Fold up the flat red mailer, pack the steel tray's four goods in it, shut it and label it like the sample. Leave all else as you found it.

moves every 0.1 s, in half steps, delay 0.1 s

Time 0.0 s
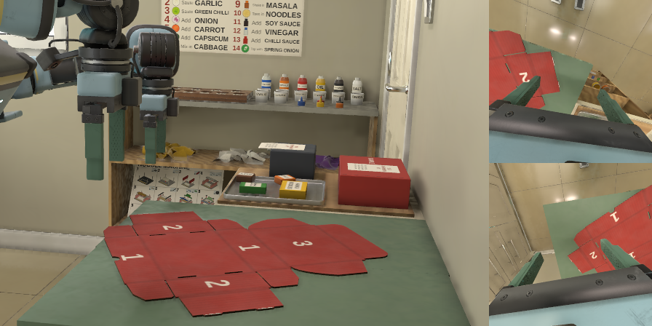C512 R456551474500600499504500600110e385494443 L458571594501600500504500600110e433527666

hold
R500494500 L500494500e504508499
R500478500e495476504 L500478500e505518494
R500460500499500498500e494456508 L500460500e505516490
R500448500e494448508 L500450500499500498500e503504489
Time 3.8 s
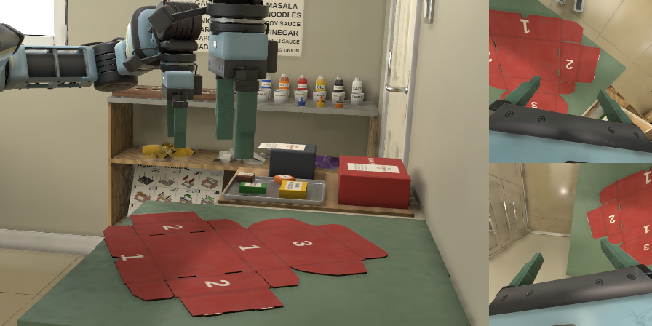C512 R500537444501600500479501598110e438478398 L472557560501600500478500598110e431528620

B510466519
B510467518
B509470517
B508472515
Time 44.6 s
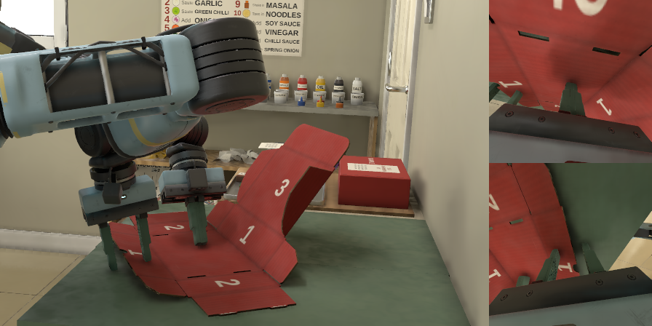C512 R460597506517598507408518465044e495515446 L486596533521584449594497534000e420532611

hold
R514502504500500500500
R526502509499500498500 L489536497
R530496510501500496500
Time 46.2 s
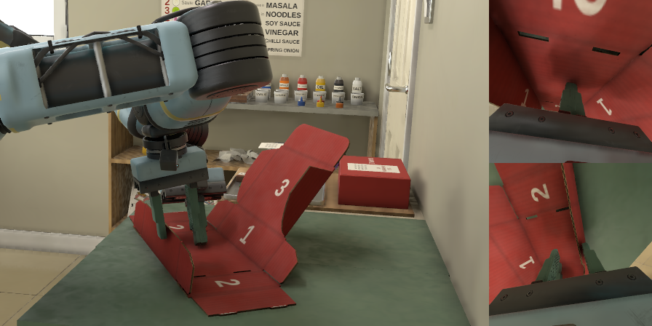C512 R479586513516599506408517463044e496510441 L486596533521584449594497534000e420532611

R535524512e502514506
R523516508
R509508503
R490494495
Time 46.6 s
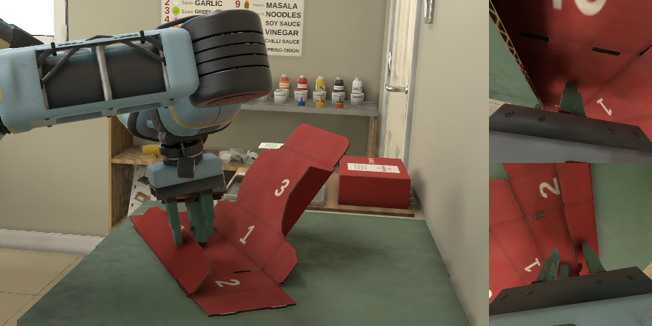C512 R484589515515599506408517464044e496512441 L486596533521584449594497534000e420532611

R471484488
R459486483
R459492483
R474498489
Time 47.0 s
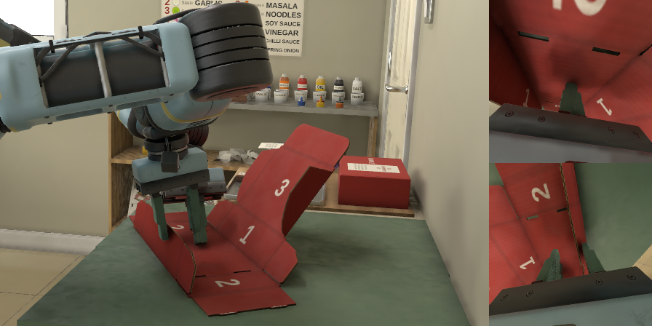C512 R477586513516599507408517464043e496510441 L486596533521584449594498534000e420532611

hold
hold
hold
R492510467517498520500
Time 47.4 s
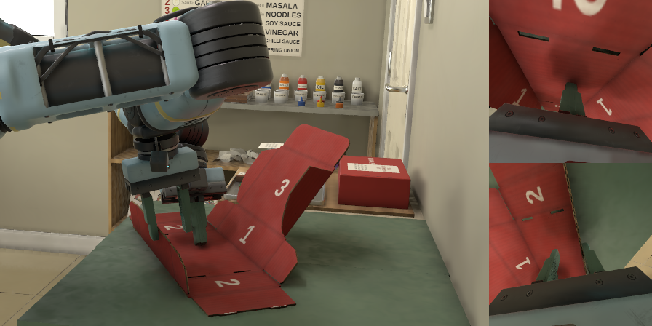C512 R475586512516598506408517464043e496510441 L486596533520584449594498534000e420532611

R482520434533496540503e524548346
R488522418541496544500e510562319
R498520425540498536500e488564324
R511522434537498526500e470560340
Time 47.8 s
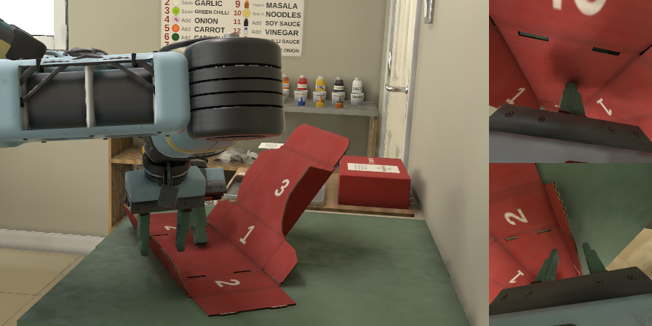C512 R473590497489594532407502464046e498521407 L486596533520584449594498534000e420532611

R522524435535500519500e456552355
R527522437536500514500e444544371
R526522440533500513500
R518514463519500509500
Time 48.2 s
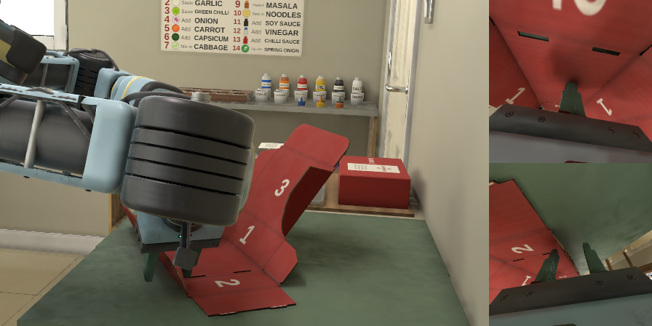C512 R477594485479582553407500463046e490529384 L486596533520584449594498534000e420532611

R509506487507500502500
hold
hold
R516494512 L489534497
